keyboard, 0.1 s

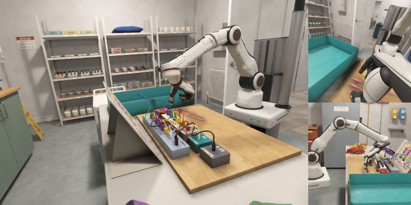R 130 304 1007, -19 90 39, 85 -5 53, 45, tips 21 21 175, 22 112 176, 9 62 105, -14 57 93, -30 56 84. Base. Camera 388, -2 29 96, 100 6 0

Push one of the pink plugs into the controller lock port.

> f5 w1
